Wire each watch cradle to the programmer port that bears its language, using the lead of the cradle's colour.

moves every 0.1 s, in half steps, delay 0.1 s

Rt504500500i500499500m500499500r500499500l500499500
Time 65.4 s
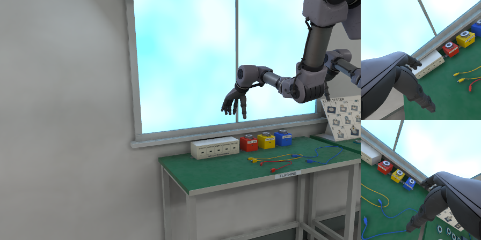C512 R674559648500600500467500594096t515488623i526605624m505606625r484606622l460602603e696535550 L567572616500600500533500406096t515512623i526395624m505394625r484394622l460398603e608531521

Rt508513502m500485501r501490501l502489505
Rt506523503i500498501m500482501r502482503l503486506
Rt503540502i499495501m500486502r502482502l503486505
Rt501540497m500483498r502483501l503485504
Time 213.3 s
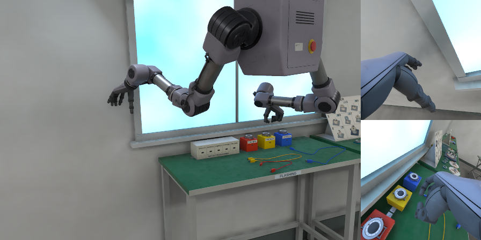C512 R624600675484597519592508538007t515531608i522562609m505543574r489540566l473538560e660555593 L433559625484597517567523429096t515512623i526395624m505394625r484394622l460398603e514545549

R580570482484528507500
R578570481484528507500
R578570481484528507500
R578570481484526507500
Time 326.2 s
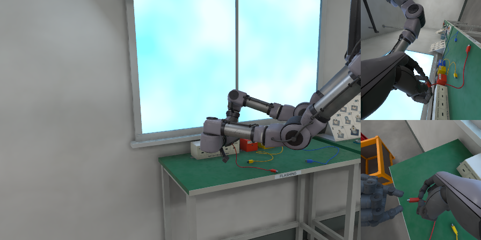C512 R556604600525574438421553531000t515539609i521553610m505545565r488542558l473539553e632567581 L555596588509551586419554476009t515470625i522436625m505456574r489460566l473462559e595566502

L500510522506506509500
L499512523506506509500
L500512522
L501508520
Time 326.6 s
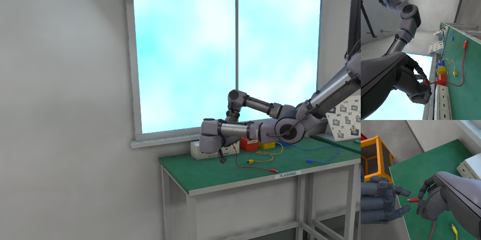C512 R556604600525574438421553531000t515539609i521553610m505545565r488542558l473539553e632567581 L555598593509548587416550482009t515470625i522436625m505456574r489460566l473462559e591561505

L500506514
L499504509
L499502504
hold
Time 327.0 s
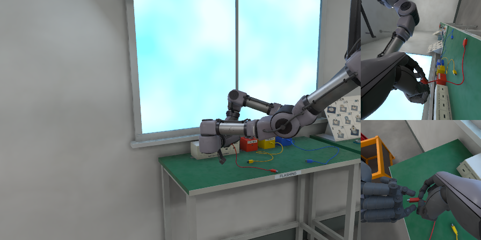C512 R556604600525574438421553531000t515539609i521553610m505545565r488542558l473539553e632567581 L555600595509548587416550482009t515470625i522436625m505456574r489460566l473462559e588557507

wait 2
Lt501495499i500503500
Lt501493499i500504500
Lt500494500i499504500
Lt500496500i500505500
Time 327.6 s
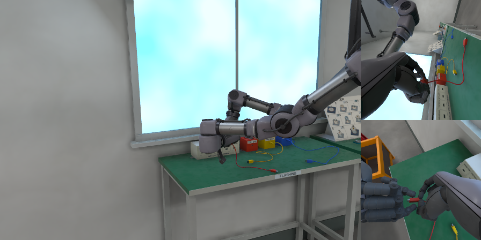C512 R556604600525574438421553531000t515539609i521553610m505545565r488542558l473539553e632567581 L555599595509548587415550481004t515467624i522439625m505456574r489460566l473462559e588557508

Lt500497500i500505500
Lt500495500i500505500
Lt500499500i500501500
Lt501493497i500507497m500500499r500500499l500500499
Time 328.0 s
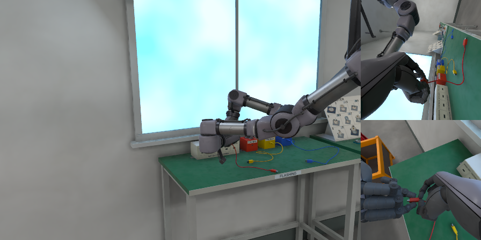C512 R556604600525574438421553531000t514539609i521553610m505545565r488542558l473539553e632567581 L555599595509548587415550481000t515463625i521443626m505456574r489460566l473462559e588557508

Lt502487495i499513494m500500497r500500497l500500497
Lt502483493i499517492
Li499515493m500500497r500500497
Lm500500497r500500497l500500498
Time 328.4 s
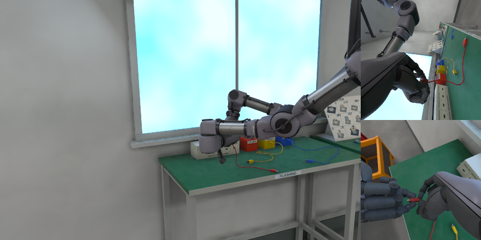C512 R556604600525574438421553531000t514539609i521552610m505545565r488542558l473539553e632567581 L555600595509548587416550481000t514462624i521445625m505456572r489460563l473462557e588557508

Lm500500497l500500498
Lt505485495i499515494m500500497r500500497l500500498
Lm500500497r500499497l500499498
hold
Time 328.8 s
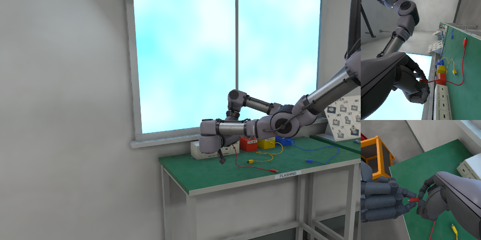C512 R556604600525574438421553531000t514539609i521552610m505545565r488542558l473539553e632567581 L555600595509548587415550481000t513461624i521445625m505456568r489460560l473462555e588557508

Lt505484494m500500497r500499498l500499498
hold
hold
R500500500499506509500 L500500500497498491500i499515493m500499498r500499499l500499498
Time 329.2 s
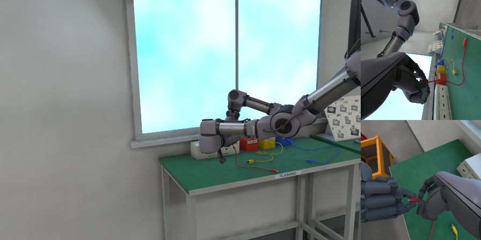C512 R556604600525574438421553531000t514539609i521552610m505545565r488542558l473539553e632567581 L555599595509548587415550481000t513461624i521445625m505456565r488459557l472461553e588557508

R502500501495512518500 L499498502491494482500
R504502501494514523500 L499498502490492476500
R504502501494514523500 L499498502490490476500
R502500501494516523500 L497498501490490476500
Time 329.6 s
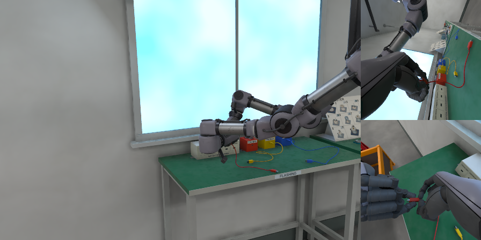C512 R556604600514575435418545535000t514539609i521552610m505545565r488542558l473539553e637571581 L555599596512551585422558476000t513461624i521445625m505455563r488458556l472460551e588557507

R500500500494518523500r500500501 L497498501488492475500
R503502499494518523500m500500501 L499498502488492475500
R503502499495518521500t502505497i500495497 L496498502488492478500t507484494r500499499
R503502499497518519500t502504498i500496498m500499500 L499498502488492478500
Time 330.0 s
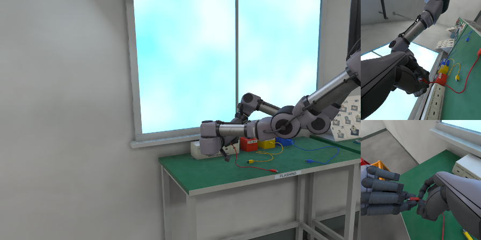C512 R555604600494573432416533543000t514539609i521552610m505545566r488542559l473539553e646577579 L554599596516556581435568466000t513461624i521445625m505455563r488458556l472460551e588558507

R502500501497518519500t502503498i500497498 L497498501490490476500
R502500501498520521500t501503499m500500501l500500501 L499498502490490476500
R503502499498518521500r500500501 L499498502490492479500
R501502498498512513500 L499500502493496486500
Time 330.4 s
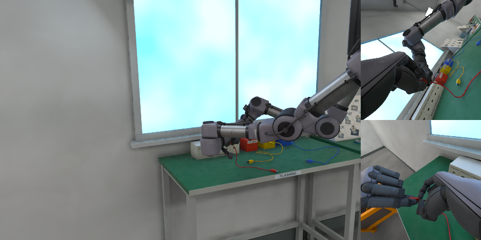C512 R555604601475570433418522554000t515538609i521552610m505544566r488542559l473539553e655581576 L554599596520559578449575457000t513461624i521445625m505455563r488457555l472460551e590560506

hold
hold
hold
hold
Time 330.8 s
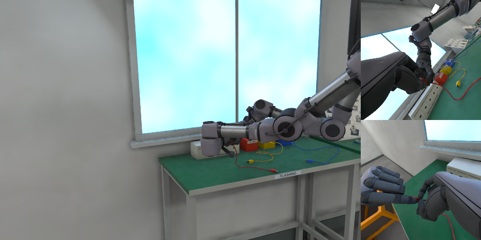C512 R555604601467567434420518558000t514538608i521552610m505544567r488542560l473539554e658582574 L554599596523560577455576454000t513461624i521445625m505455563r488457555l472460551e590560506

Rt502504498i500496498
Rt502507497i500494496m500500499r500500499l500500499
Rm500500498r500501498l500501498
Rm500500497r500501497
Rm500500497l500501498
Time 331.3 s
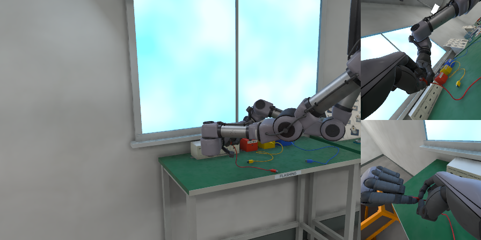C512 R555604600467567434420518558000t514539608i521552610m505544566r488542559l473539553e658582574 L554599596523560577455576454000t513461624i521445625m505455563r488457555l472460551e590560506

hold
Lt508484494
hold
Lt506488496i499512495
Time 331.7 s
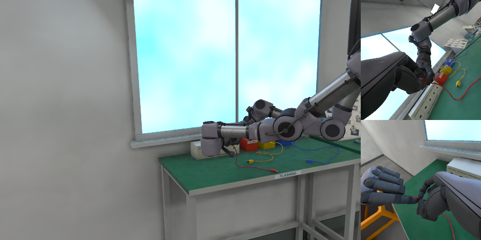C512 R555604600467567434420518558000t514539608i521552610m505544563r488543557l472540551e658582574 L554599596523560577455576454000t514461624i521445625m505455563r488457555l472460551e590560506

Rt502505498i500496498 Lt501496499i500504499
Rm500500501r500500501l500500501 L500500500t499500500i500500499
Lt499501500i500500499
Rm500500502r500499502l500499502 Li500500499
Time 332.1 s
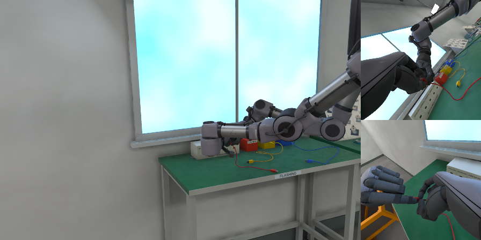C512 R555604600467568434420518558000t514539608i521552610m505544563r488543557l472540551e658582574 L554599596523560577455576454000t514462624i521444625m505455563r488457555l472460551e590560506

Lt500501500i500499500
Lt500503499i500497500
Lt501507500i501493501m500501503r500501503l500501502
Lm500501506r500503506l500501504
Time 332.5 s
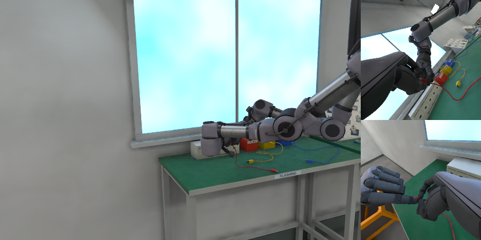C512 R555604600467567434420518558000t515539609i521552610m505544565r488542559l473539553e658582574 L554599596523560577455576454001t513464624i521442625m505455563r488457555l472460551e590560506

Li500497501m500500507r500502507l500501505
Lt501502500m500500506r500502506l500501505
Lm500500505r500500505l500501504
L498498499m500501504r500500503l500501503
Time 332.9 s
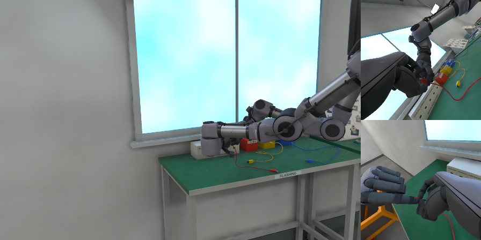C512 R555604600467567434420518558000t515539609i521552610m505544565r488542559l473539553e658582574 L554599596523560577455576454009t514470624i522436626m505456570r489460563l473461556e590560506

L498494492l500501502
L498490484r500500501
L498484477l500500501
L497480472
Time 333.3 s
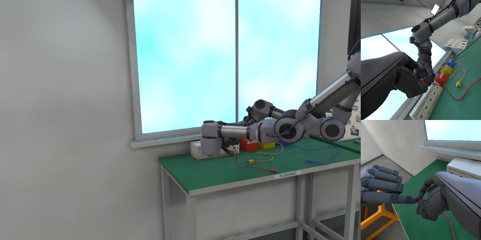C512 R555604600467567434420518558000t515539609i521552610m505544565r488542559l473539553e658582574 L554598595523560577455576454009t515471624i522437626m505457574r489460566l473463559e591562505

L496480473
L499486480
L499492490
hold
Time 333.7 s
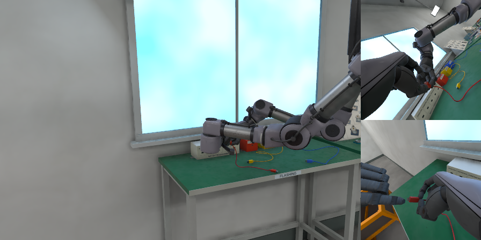C512 R555604600467567434420518558000t515539609i521552610m505544565r488542559l473539553e658582574 L553594590523560576455576453009t515471624i522437626m505457574r489460566l473462560e594566501

hold
R501496506498504499500
R504492515495510497500
R508486527491516492500
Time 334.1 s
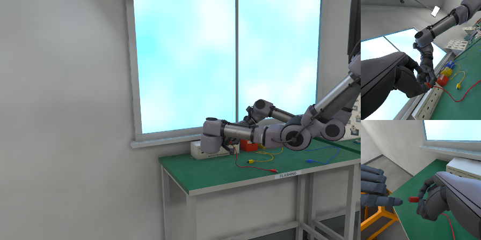C512 R555604601466567434421519559000t515539609i521552610m505544565r488542559l473539553e658582574 L553594589523560577455576454009t515471624i522437626m505457574r489460566l473462560e595566501

R512480539488522489500
R516476547486526488500
R521476551485530487500
R526478551483532486500
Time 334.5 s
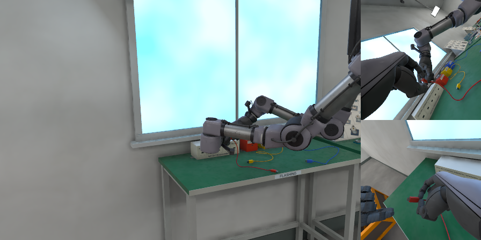C512 R558600609461564434434530569000t515539609i521552610m505544565r488542559l473539553e659582578 L553594589523560577455576454009t515471624i522437626m505457574r489460566l473462560e595566501

R527478550483532486500
R529480551483532486500
R531482550483532486500
R535486548483532486500
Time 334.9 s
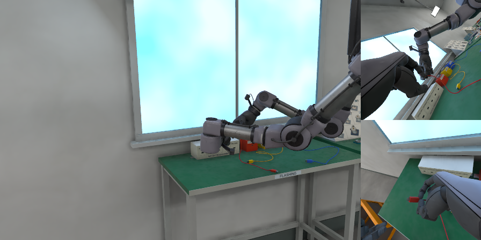C512 R563595620452560437455545577000t515539609i521552610m505544565r488542559l473539553e662581585 L553594589523560577455576454009t515471624i522437626m505457574r489460566l473462560e595566501

R537488545484532484500
R539490543484532484500
R537492542483532486500
R540496541483532486500
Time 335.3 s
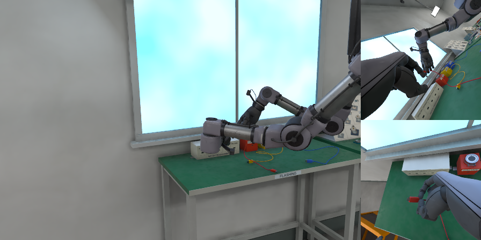C512 R570593629444558442478558579000t515539609i521552610m505544565r488542559l473539553e667580593 L553594589523560577455576454009t515471624i522437626m505457574r489460566l473462560e595566501

R541498542483532486500
R540500537483530486500
R540502537483530486500
R540506534483530486500
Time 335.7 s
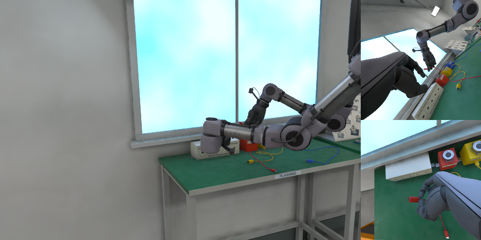C512 R579592638437557448502568573000t515539609i521552610m505544565r488542559l473539553e673578601 L553594589523560577455576454009t515471624i522437626m505457574r489460566l473462560e595566501

R540510534483532486500
R541514532484532484500
R539516531484532484500
R536518529483532486500
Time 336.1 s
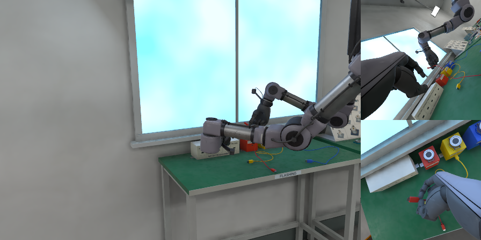C512 R587595645432559456525575561000t515539609i521552610m505544565r488542559l473539553e679576607 L553594589523560577455576454009t515471624i522437626m505457574r489460566l473462560e595566501

R534520528483530486500
R535524526483530486500
R532528524483532486500
R530532523484532484500
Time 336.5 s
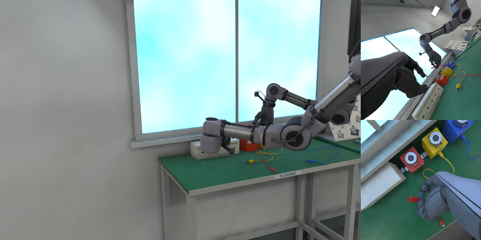C512 R594599651428560465544578544000t515539609i521552610m505544565r488542559l473539553e683573612 L553594589523560577455576454009t515471624i522437626m505457574r489460566l473462560e595566501

R527536521484532484500
R524538518483532486500
R520542516483532486500
R519546515483532486500
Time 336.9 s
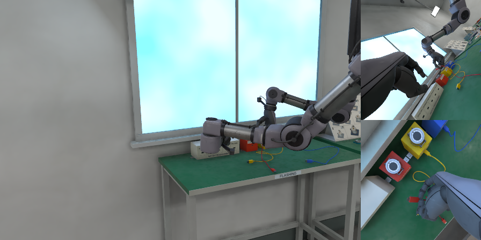C512 R599607656428564474560577522000t515539609i521552610m505544565r488542559l473539553e684572614 L553594589523560577455576454009t515471624i522437626m505457574r489460566l473462560e595566501

R513548513483530486500
R509552511483532486500
R505556511486532486500
R503556507486530486500
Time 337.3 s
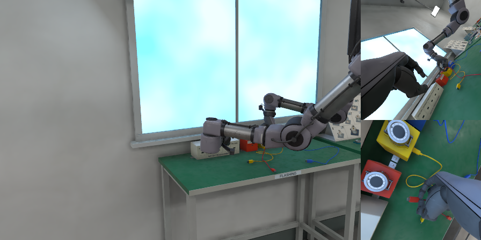C512 R602618659429569482570571497000t515539609i521552610m505544565r488542559l473539553e681572613 L553594589523560577455576454009t515471624i522437626m505457574r489460566l473462560e595566501

R499550504486524488500m500500502r500500501l500500501
R499538504490520491500
R499524504494512494500
R499512502
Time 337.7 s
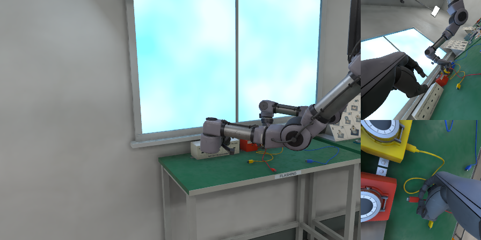C512 R602627660432573487573565479000t515539609i521552610m505544567r488542559l473539554e674572612 L553594589523560577455576454009t515471624i522437626m505457574r489460566l473462560e595566501

R500506500500502500500
hold
hold
hold
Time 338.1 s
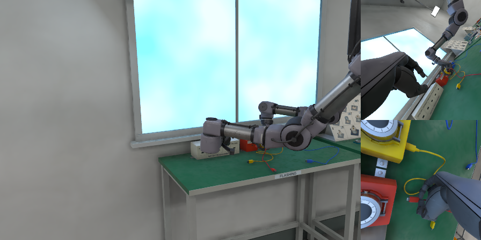C512 R602628660432573488573565478000t515539609i521552610m505544567r488542560l473539554e673572612 L553594589523560577455576454009t515471624i522437626m505457574r489460566l473462560e595566501

R497500508497498498500
R495500514494496494500
R492500523493494493500
R489502527491494492500
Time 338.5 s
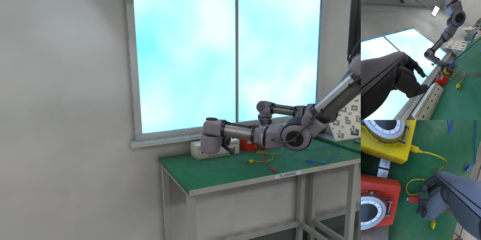C512 R602629662435574485575562478000t515539609i521552610m505544567r488542560l473539554e670571613 L553594589523560577455576454009t515471624i522437626m505457574r489460566l473462560e595566501

R492500523494496494500
R493500517498498496500
R498502511
R498500506
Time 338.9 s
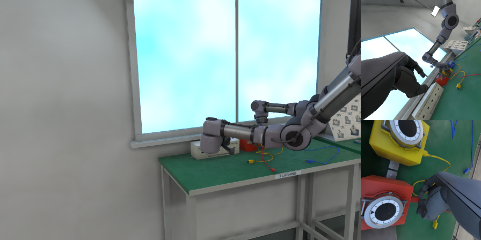C512 R600629666438576480578558478000t515539609i521552610m505544567r488542560l473539554e661566616 L553594589523560577455576454009t515471624i522437626m505457574r489460566l473462560e595566501

R498500506500500500500
R498498506m500500499
R497498508
R497498508
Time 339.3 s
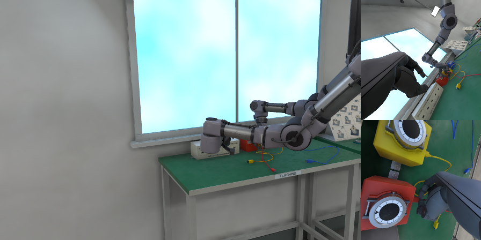C512 R600629667438576480578558478000t514539609i521552610m505544567r488542560l473539554e659564617 L553594589523560577455576454009t515471624i522437626m505457574r489460566l473462560e595566501

hold
Ri500494497m500500501
Rt502506497
Ri499493496
Rt502507496i499492495
R496496509t503508496
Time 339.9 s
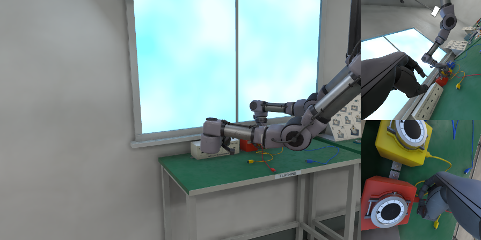C512 R600629668438576480578558478000t514539608i521552610m505544567r488542560l473539554e658564617 L553594589523560577455576454009t515471624i522437626m505457574r489460566l473462560e595566501

R493494514i499491495m500500499
R490494518t503509495i499491494r500500499l500500499
R490492518
R490492515t504510494i499489493m500500499
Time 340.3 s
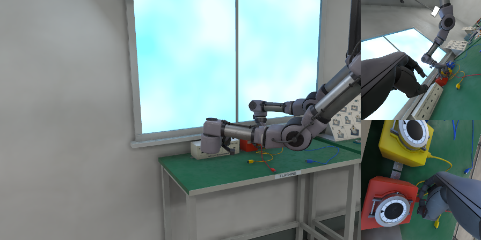C512 R599629669438576480578558477000t513540608i521553610m505544567r488542559l473539554e656562618 L553594589523560576455576454009t515471624i522437626m505457574r489460566l473462560e595566501

R492492512
R498496506t504511494i499488492m500500498r500501499l500501499
R504498498
R503500495t504512493i499487491r500501498
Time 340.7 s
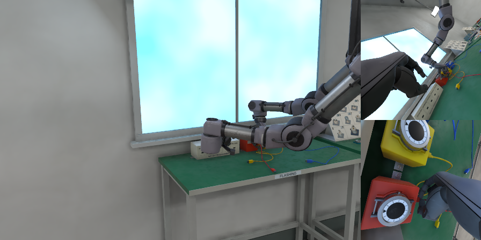C512 R599629669438576480578558477000t513540608i521553610m505544565r488542558l472539553e656562618 L553594589523560576455576454009t515471624i522437626m505457574r489460566l473462560e595566501

hold
Rt504513492i499486491m500501499l500500499
hold
Ri499487491m500500499
Rt503508495i499492494m500499502r500499502l500499501
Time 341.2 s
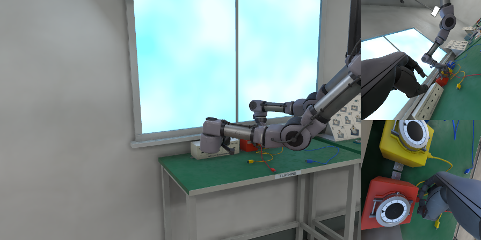C512 R599629669438576480578558478000t513540608i521552610m505545563r488543557l472540551e657563618 L553594589523560577455576454009t515471624i522437626m505457574r489460566l473462560e595566501

Rt503500498i500501497m500499506r500498506l500498505
Rt502493500i501508499m500499510r500498508l501498506
R501500498t502492501i501509500m500499508l500498506
Rt501493501m500500505r500499504l500500504
Rt500497500i500502501l500500502
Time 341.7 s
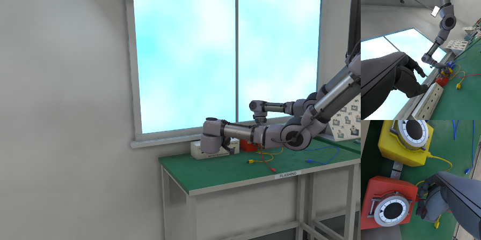C512 R599629668438576480578558478001t515535608i522559609m505543573r489540564l473537557e657563618 L553594589523560577455576454009t515471624i522437626m505457574r489460566l473462560e595566501

hold
hold
Rt500501500
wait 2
R504494501 L504508498499500497500
R512486501 L511518495498500496500
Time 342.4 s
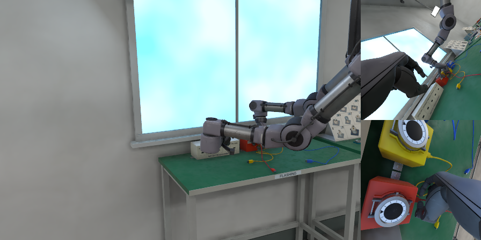C512 R599629668438576480578558478005t516532608i522561610m505544574r489540566l473538559e658563618 L553594589523560577455576454009t515471624i522437626m505457574r489460566l473462560e595566501

R519476503 L522534488497498493500
R524468504 L533544484496498492500
R519468503 L538552482495500489500
R511474502 L537550484495500489500
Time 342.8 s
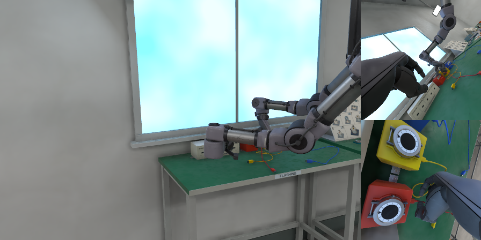C512 R603624669438576481578558478005t516533608i522561610m505544574r489540566l473538559e663565619 L557600587525561576459577452009t515471624i522437626m505457574r489460566l473462560e598569499

R502484501 L528538487496500492500
L517522490496500495500
L508510496
hold
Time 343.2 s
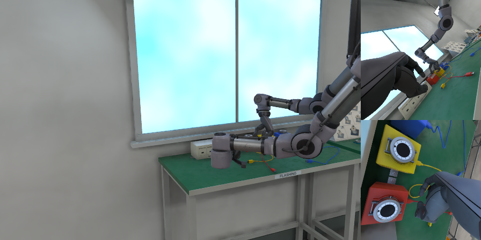C512 R604621669438576480578558478005t516533608i522561610m505544574r489540566l473538559e666565620 L563608584529561574463578449009t515471624i522437626m505457574r489460566l473462560e602572497

hold
L500500500
hold
Rt499497504i500505506
Rt499485513i501518515
Rt500471516i503534515
